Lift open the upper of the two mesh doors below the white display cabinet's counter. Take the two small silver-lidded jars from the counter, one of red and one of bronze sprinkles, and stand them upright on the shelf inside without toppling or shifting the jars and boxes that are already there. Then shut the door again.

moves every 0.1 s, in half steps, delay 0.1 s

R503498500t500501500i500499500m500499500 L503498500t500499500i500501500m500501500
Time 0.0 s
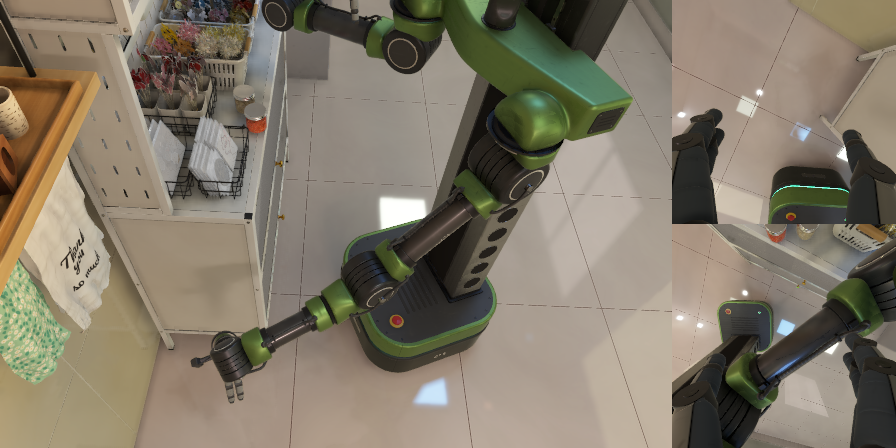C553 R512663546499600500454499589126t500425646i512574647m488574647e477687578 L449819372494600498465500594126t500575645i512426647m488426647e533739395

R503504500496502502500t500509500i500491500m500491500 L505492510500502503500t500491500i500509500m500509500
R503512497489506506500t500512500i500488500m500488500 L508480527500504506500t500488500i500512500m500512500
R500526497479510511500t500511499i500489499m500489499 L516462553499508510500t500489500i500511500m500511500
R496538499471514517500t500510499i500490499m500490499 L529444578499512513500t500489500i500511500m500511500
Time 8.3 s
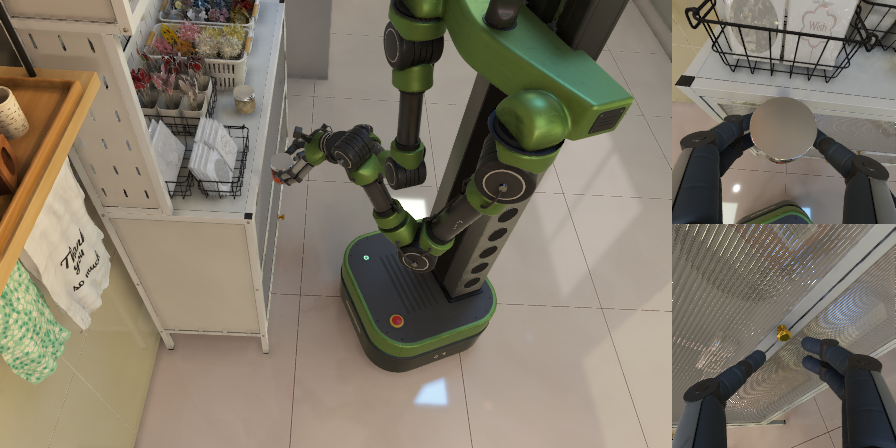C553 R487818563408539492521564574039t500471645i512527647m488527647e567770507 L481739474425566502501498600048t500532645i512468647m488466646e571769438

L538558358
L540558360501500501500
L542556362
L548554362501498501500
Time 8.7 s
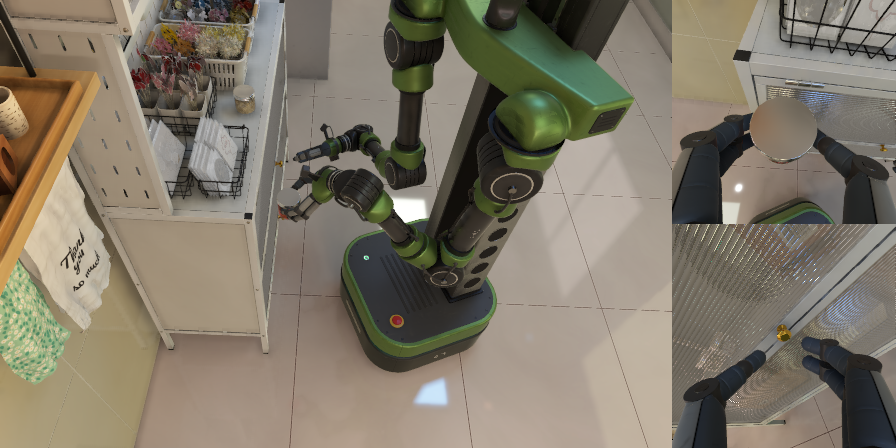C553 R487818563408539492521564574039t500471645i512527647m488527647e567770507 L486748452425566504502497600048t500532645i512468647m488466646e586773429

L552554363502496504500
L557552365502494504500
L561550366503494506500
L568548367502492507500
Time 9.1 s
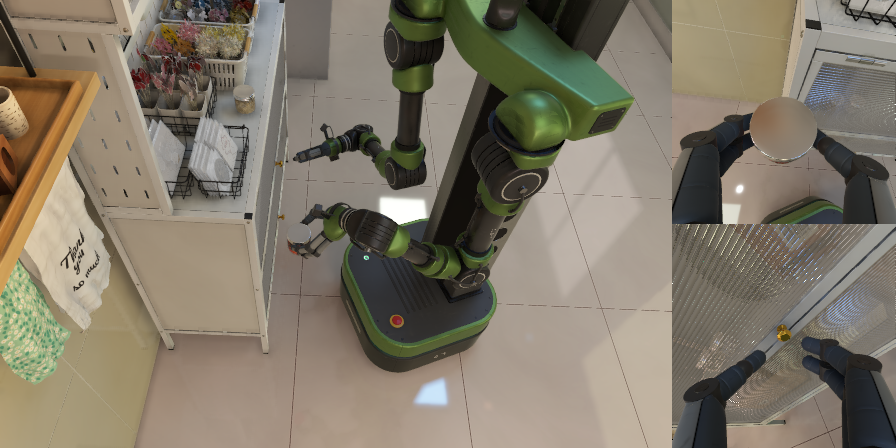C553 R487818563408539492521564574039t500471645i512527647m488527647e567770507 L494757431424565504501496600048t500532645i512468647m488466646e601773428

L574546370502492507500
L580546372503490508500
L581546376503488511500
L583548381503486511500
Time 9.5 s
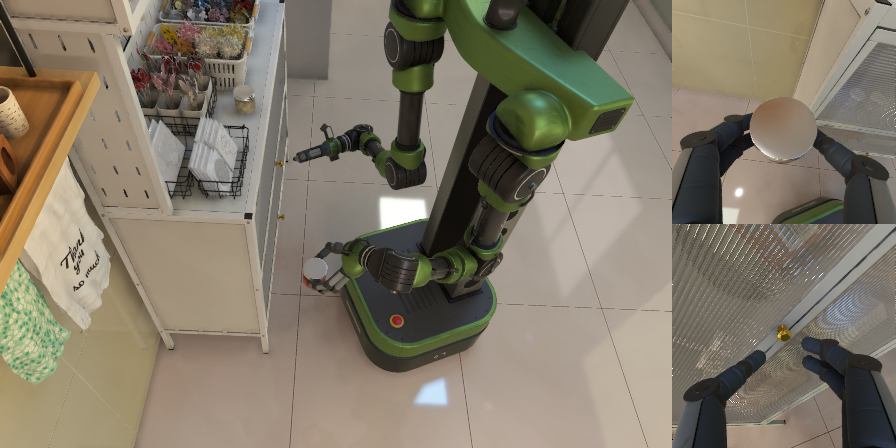C553 R487818563408539492521564574039t500471645i512527647m488527647e567770507 L504764411421561502497494600048t500532645i512468647m488466646e609772435

L580548386503486511500
L570546404503488511500
L556542424503492508500
L538530453
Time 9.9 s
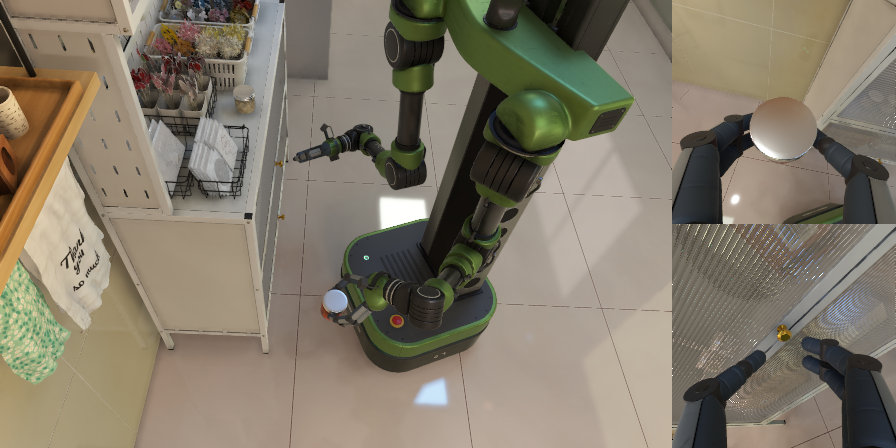C553 R487818563408539492521564574039t500471645i512527647m488527647e567770507 L516771394417556498492491599048t500532645i512468647m488466646e609771444

hold
L509506490500498500500
hold
hold
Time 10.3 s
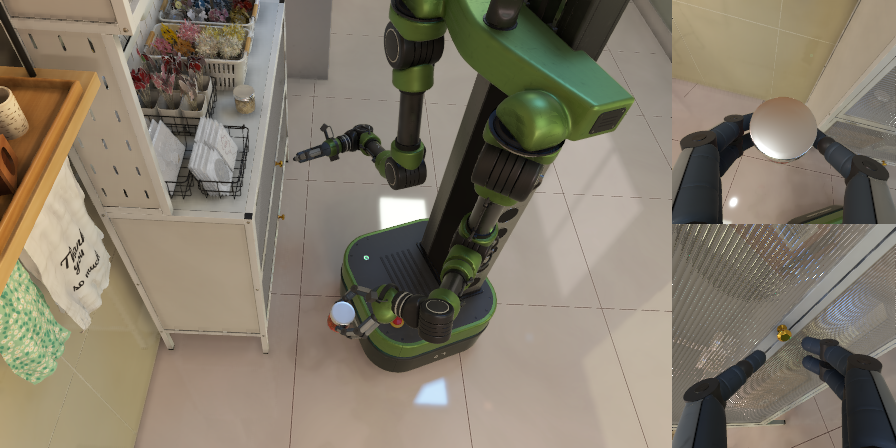C553 R487818563408539492521564574039t500471645i512527647m488527647e567770507 L519774390416555497490490599048t500532645i512468647m488466646e607771445

hold
hold
hold
L499500501
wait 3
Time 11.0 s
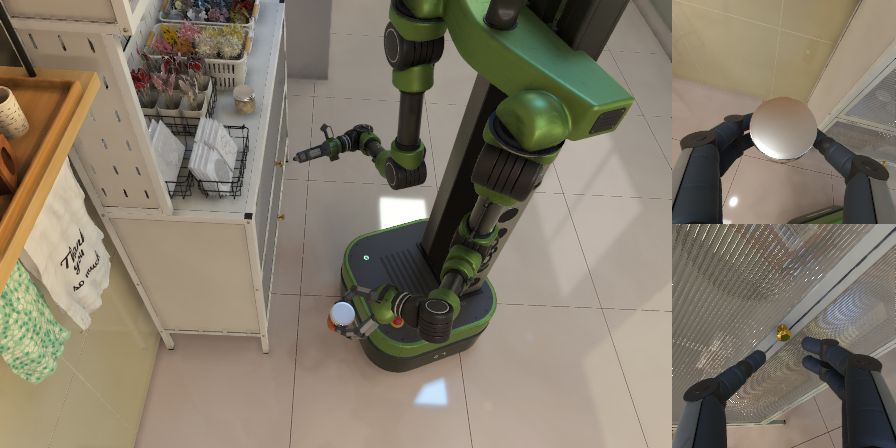C553 R487818563408539492521564574039t500471645i512527647m488527647e567770507 L519774389416555497490490599048t500532645i512468647m488466646e607771445

hold
R484510499500500506500
R469520498502500513500
R449528496501500523500
R439532495503500530500
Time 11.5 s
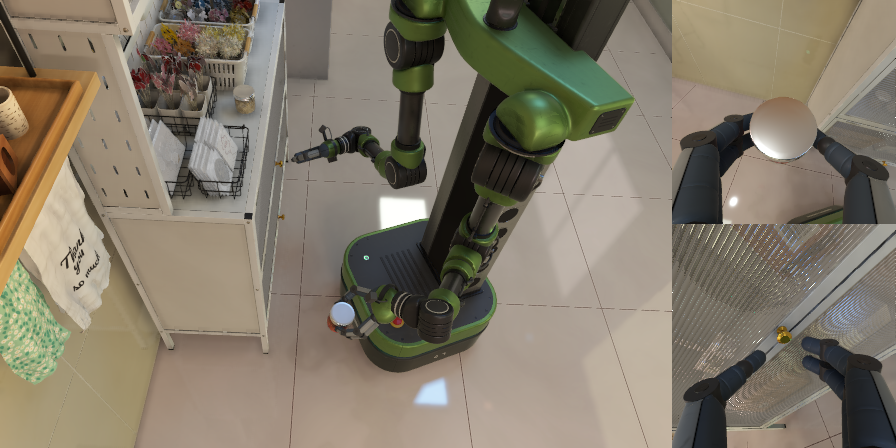C553 R484819563407536492519564574039t500471645i512527647m488527647e567770509 L519774389416555497490490599048t500532645i512468647m488466646e607771445

R436530496501500525500
R439526495501500520500t500504500i500496500m500496500
R446518497i500495500m500495500
R456514495t500504500i500495500m500495500
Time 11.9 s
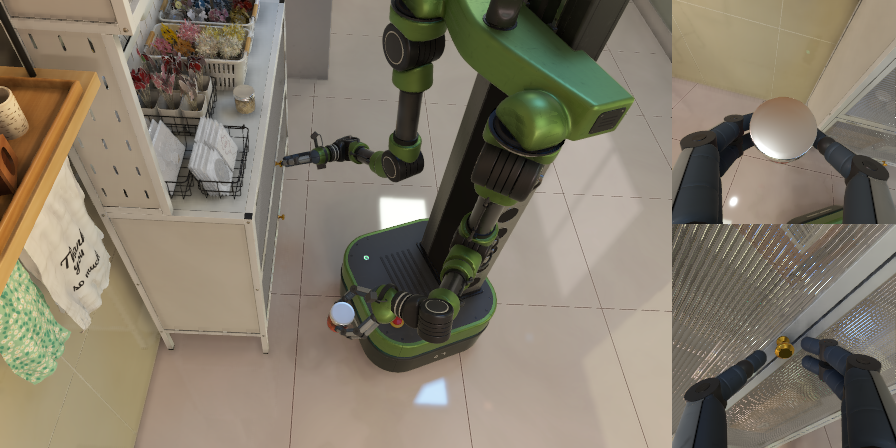C553 R475824563403524492510565575035t500473645i512526647m488526647e566772518 L519774390416555497490490599048t500532645i512468647m488466646e607771445

R470508497t500501500i500499500m500499500
Rt500507498i500495498m500495498
Rt500502500i500498500m500498500
Rt500505499i500496499m500496499
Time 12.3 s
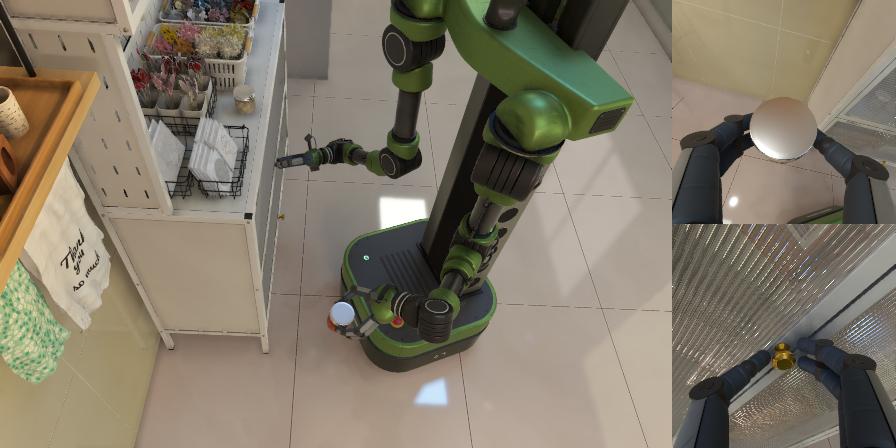C553 R470825562403522493509566575026t500478644i512521646m488521646e565773522 L519774390416555497490490599048t500532645i512468647m488466646e607771445

Rt500513495i500488497m500489497
Rt500524489i500479493m500480493
Rt500524488i500480492m500480492
Rt500522488m500484493 Lt500484496i500515496
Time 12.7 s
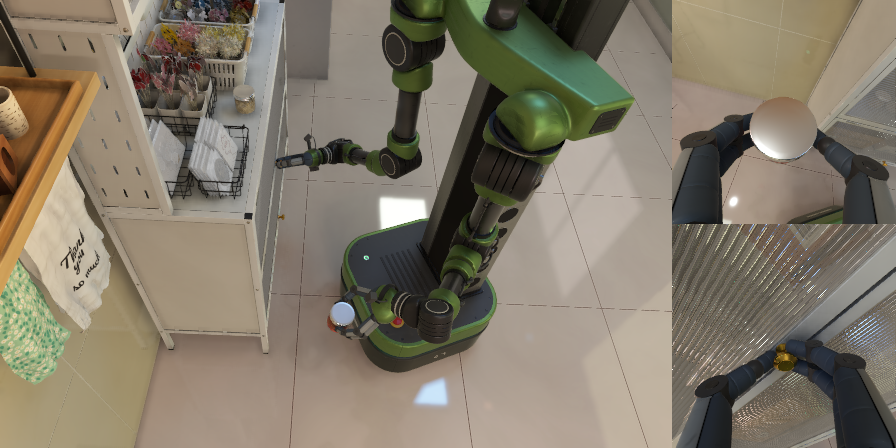C553 R470825562403522493509566575008t500486642i512510643m488512644e565773523 L519774389416555497490490599048t500532645i512468647m488466646e607771445

Rt500523488m500484493
Rt500525487i500485494m500482492
hold
hold
R513498501501500496500
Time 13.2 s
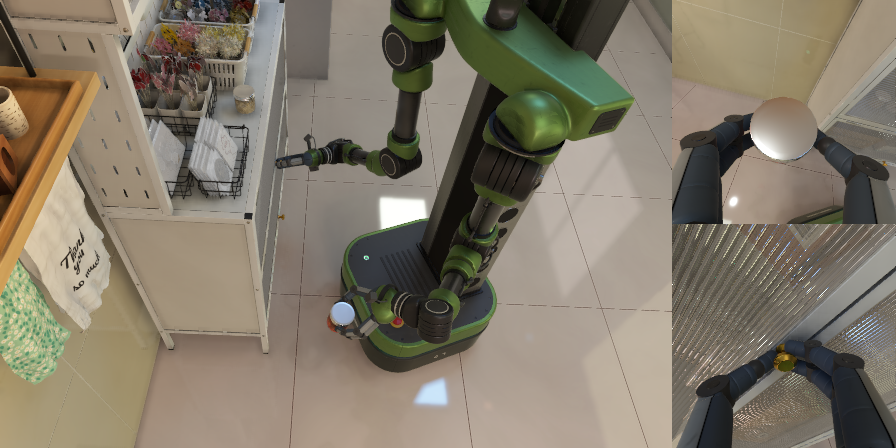C553 R470825562403523493510566575007t500486642i512509643m488511644e565773522 L519774389416555497490490599048t500532645i512468646m488466646e607771445

R526496502502502491500
R543494501505502483500
R559490500506504476500
R576484500507506466500
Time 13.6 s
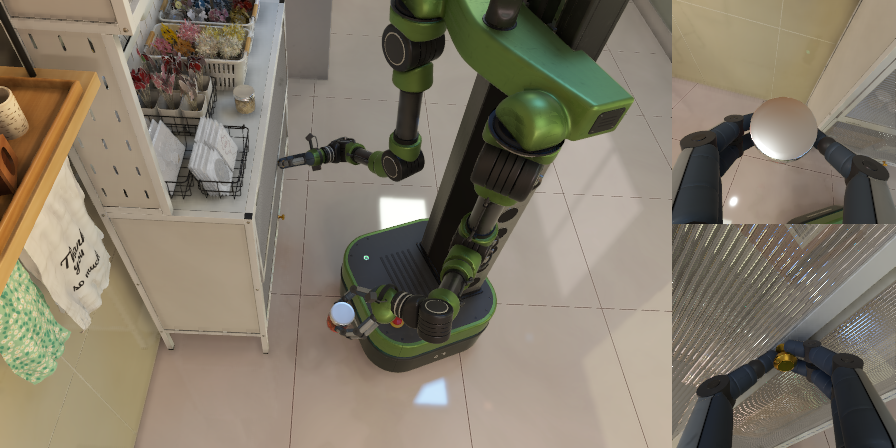C553 R473825562404528494514564576007t500486642i512509643m488511644e567772519 L519774389417555497490490599048t500532645i512468646m488466646e607771445

R588478499508508459500
R596470499511510453500
R600466500512510451500t500525486m500479490
R600458500514510450500
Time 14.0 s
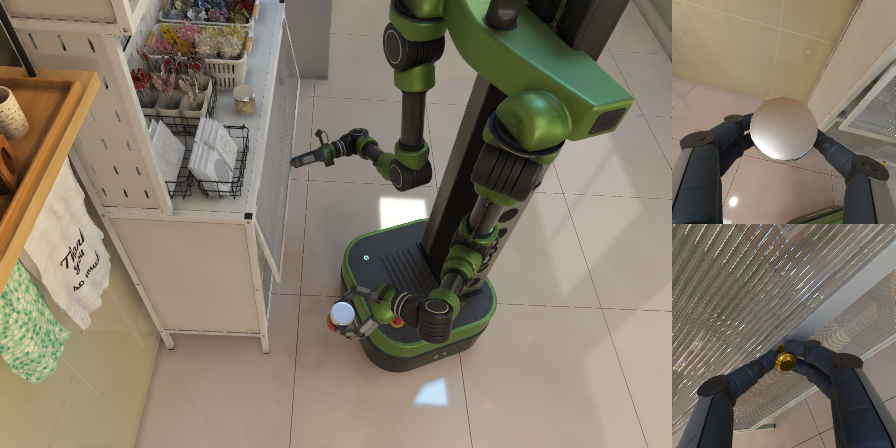C553 R485822561412547499529556578006t500487642i512509643m488512645e570769506 L519774389416555497490490599048t500532645i512468646m488466646e607771445

R599454502512510449500
R599446502512510449500i500484493m500478489
R599440502512510449500
R596434502511510450500
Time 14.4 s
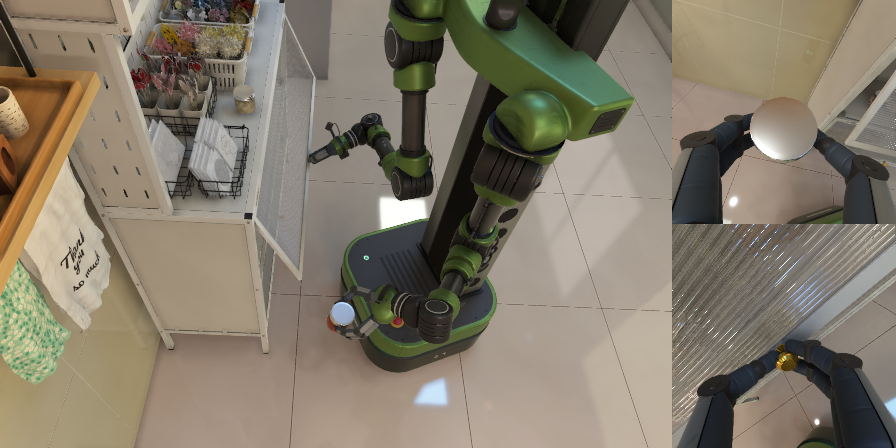C553 R500816561427568506545541579005t500488641i512509644m488512645e569764492 L519774389416555497490490599048t500532645i512468646m488466646e607771445

R592428503509508451500t500523488
R581432504510508457500t500522489i500483491m500477488
R567440504507506466500
R545458504505504477500
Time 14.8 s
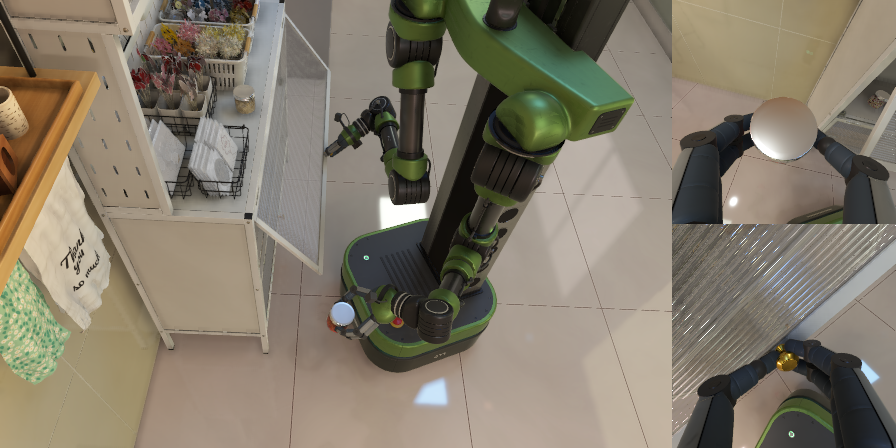C553 R513807561445583512556526579005t500489641i512509644m488512645e566760484 L519774389416555497490490599048t500532645i512468646m488466646e607771445

hold
hold
hold
R506496505503502497500
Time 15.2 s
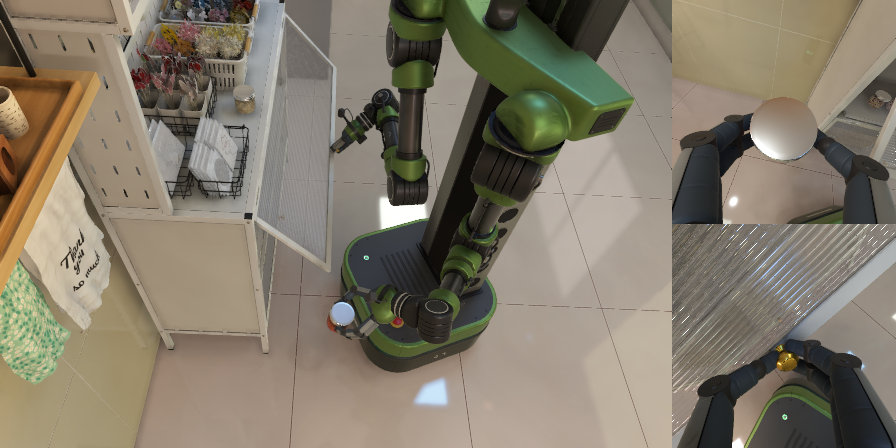C553 R517803560451586513558521579005t500489641i512509644m488512645e565759482 L519774389417555497490490599048t500532645i512468646m488466646e607771445

hold
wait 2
L501496501
Rt500521490i500482490m500476487 L501492501
Re499488499 L501486501e500488500
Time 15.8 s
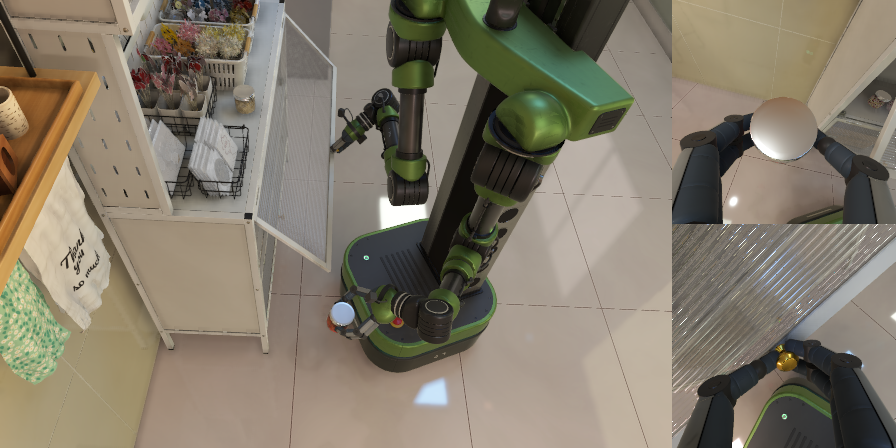C553 R517803560452587513558521579005t500489641i512509644m488512645e565759482 L519774389417555497490490599048t500532645i512468646m488466646e607771445

R506500505e499480499 L501480501e500480500
Re500472500 L501474501e501472501
Re500470500 L501470501e501468501
Re500466500 L501466501e501466501
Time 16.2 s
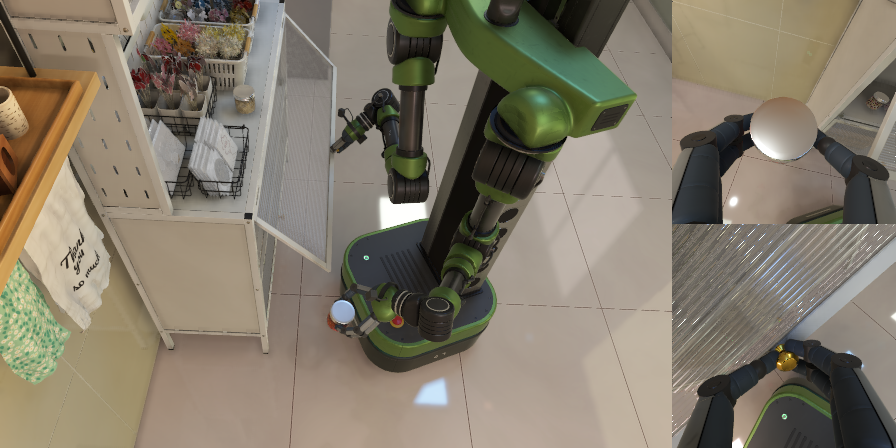C553 R517803560452587513558521579005t500489641i512509644m488512645e565757482 L519771389416555497490490599048t500532645i512468646m488466646e607769445

Re499462501 L501460501e500460500
Re500458503 L501454501e500456500
Re499454504 L501450501e500450500
Rt500520491m500476486e500450506 L501446501e501448501
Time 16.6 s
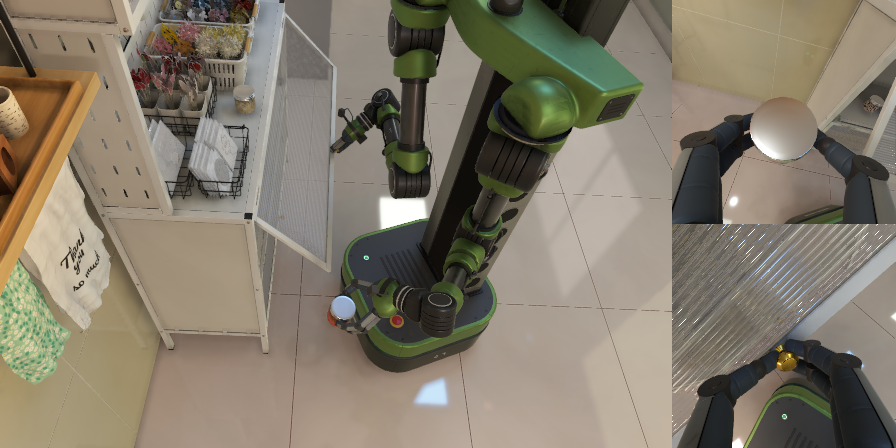C553 R517803560452587513558521578005t500489641i512509644m488512645e564752482 L519765389417555497490490599048t500532645i512468646m488466646e607764445

Re499448507 L503442503e501444501
Re499448507 L503440503e500442500
Re499448510 L503438503e500442500
Re499448510 L501436501e499442499
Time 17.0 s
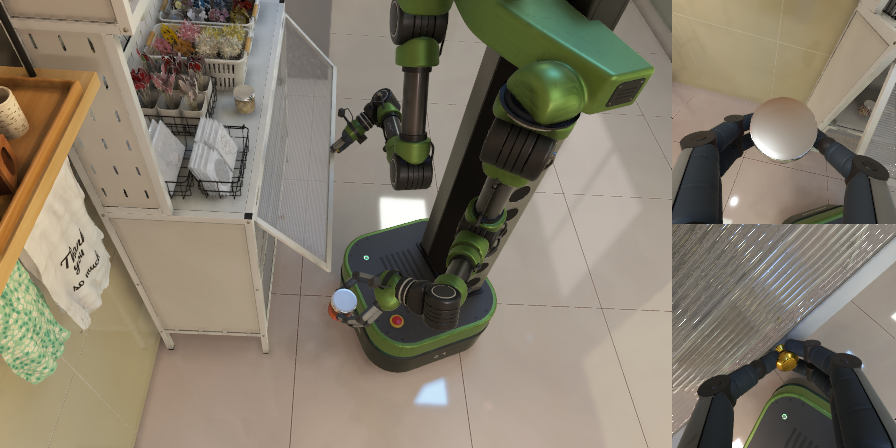C553 R517803560452587513558521579005t500489641i512509644m488512645e564744483 L519757389417555497490490599048t500532645i512468646m488466646e607755445

Re499448510 L501434501e499442499
Re499448513 L501432501e499442499
Re499448513 L501432501e499442499
Re499450516 L501434501e499442499
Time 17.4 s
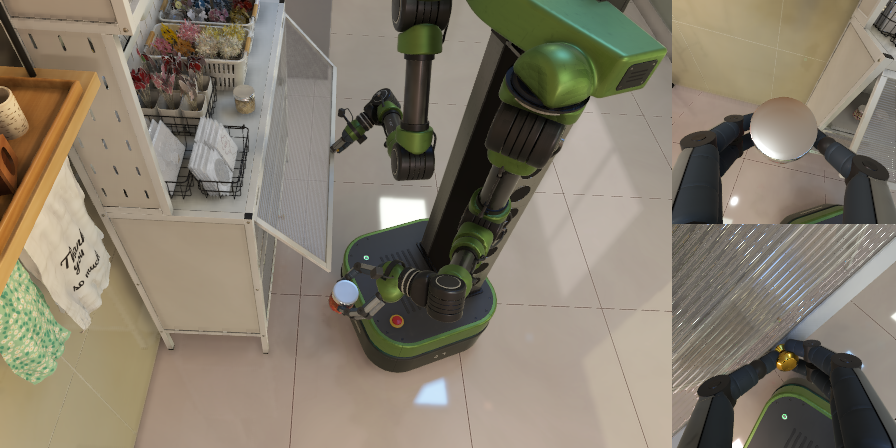C553 R517803560452587513558521578005t500489641i512509644m488512645e564736485 L519747389417555497490490599048t500532645i512468646m488466646e607747445

Re499450516 L501438501e500442500
Rt500519492i500481489e498450517 L501440501e500442500
Re498450517 L501440501e501440501
Re498450520 L501442501e501440501
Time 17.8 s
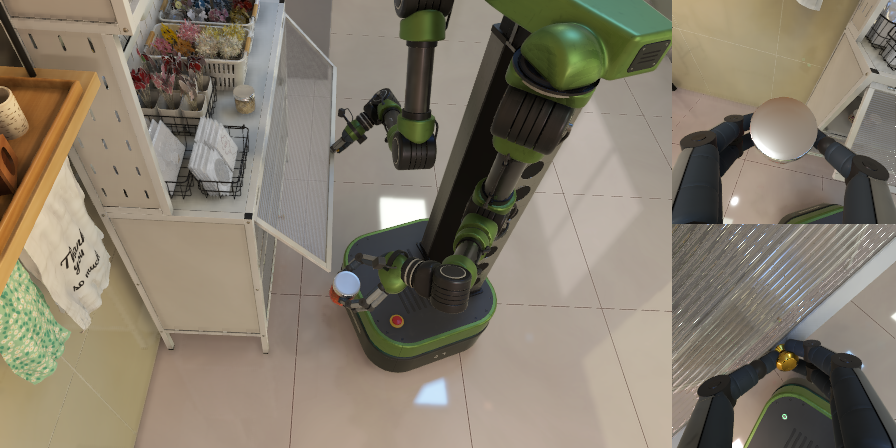C553 R517803560452587513558521578005t500489641i512509644m488512645e564729487 L519738389417555497490490599048t500532645i512468646m488466646e607738445

Re498450520 L501444501e502440504
Re499450521 L503450503e502440504
Re498456520 L503454503e502446504
R503498506t500519493m500475485e498462517 L503458503e500454503
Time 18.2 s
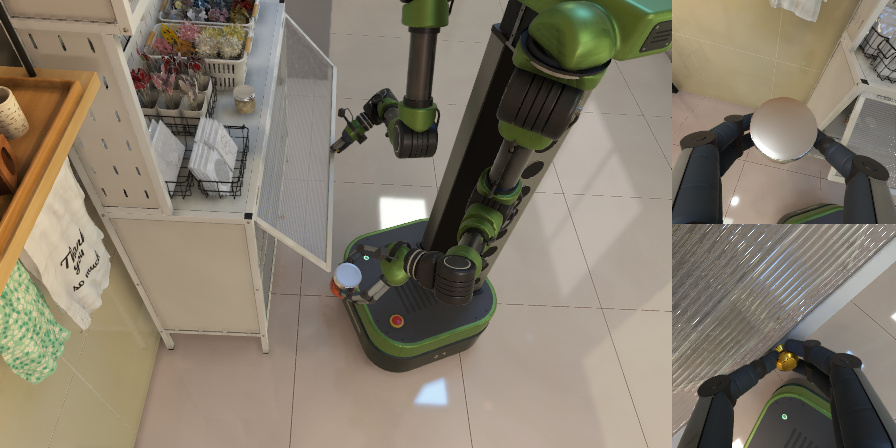C553 R517803560452587513558521578005t500489641i512509644m488512645e564721490 L519729389416555497490490599048t500532645i512468646m488466646e607729445

Re499470516 L501462501e501462501
Re499474513 L501468501e500470500
L501474501e500476500
L501480501e500482500
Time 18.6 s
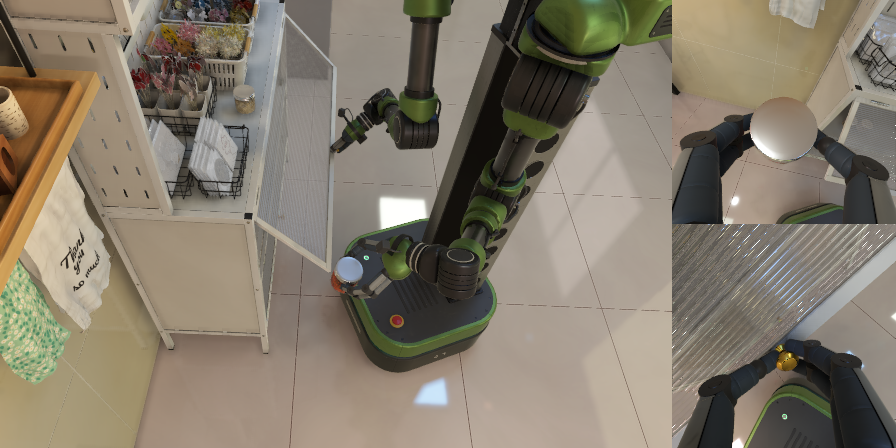C553 R517803560452587513558521579005t500489641i512509644m488512645e563716493 L519724389416555497490490599048t500532645i512468646m488466646e607722445

L501486501e500488500
L501490501
hold
hold
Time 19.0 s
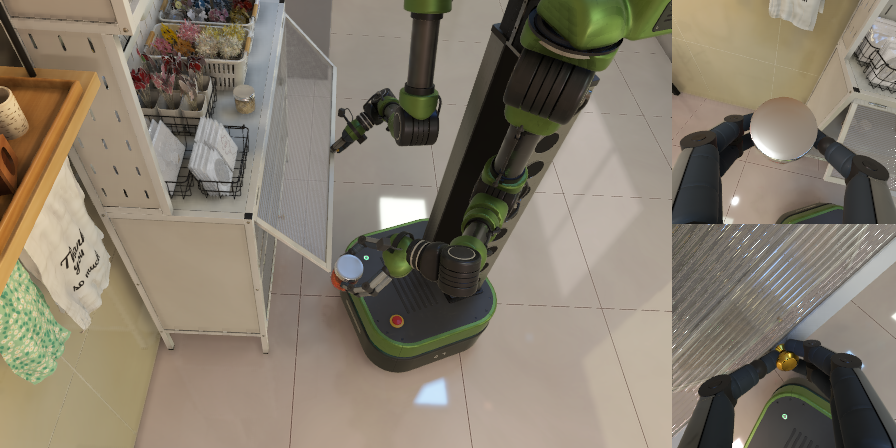C553 R517803560452587513558521579005t500489641i512509644m488512645e563714494 L519722389416555497490490599048t500532645i512468646m488466646e607720445

R513486507500500492500
R524472506498500485500
R541452505495500473500
R553432505494500465500t500518493i500480488m500474484
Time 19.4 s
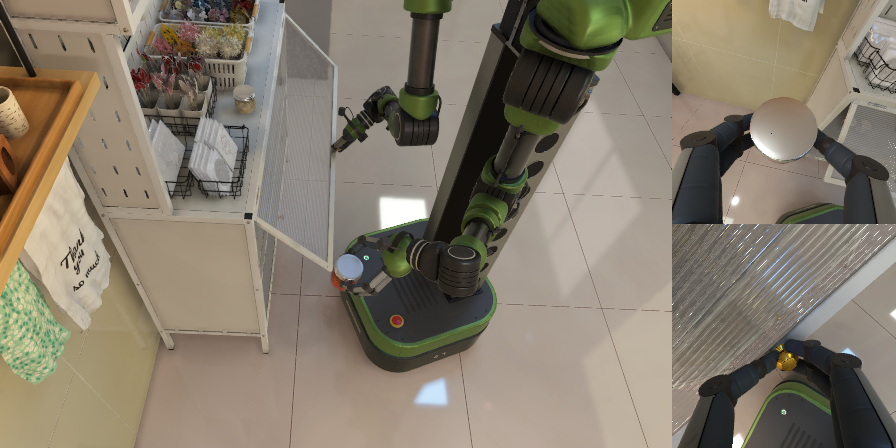C553 R519801560455588511559520579005t500489641i512509644m488512645e563714494 L519722389417555497490490599048t500532645i512468646m488466646e607720445

R561414505494504459500
R564398504495506455500
R561388505498510455500
R557380503500514456500
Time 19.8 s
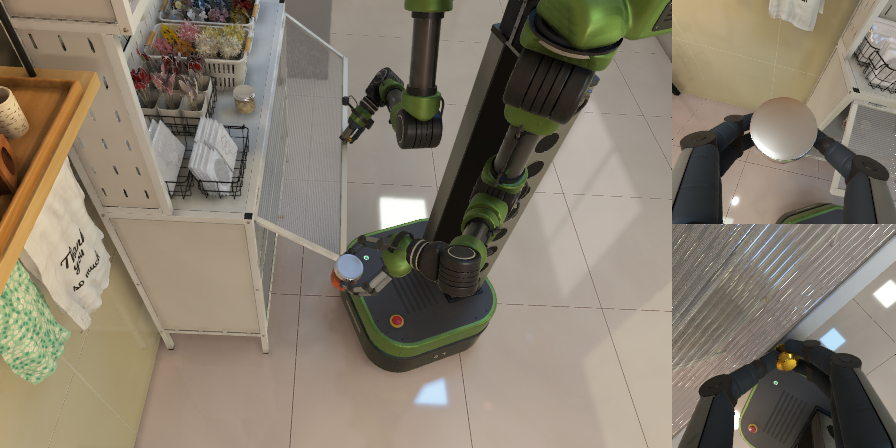C553 R528789560473596508563511577004t500489642i512509644m488512645e564712489 L519722389416555497490490599048t500532645i512468646m488466646e607720445

R548376504501516457500
R543372504504520460500
R534372504507520463500
R526374505510520466500
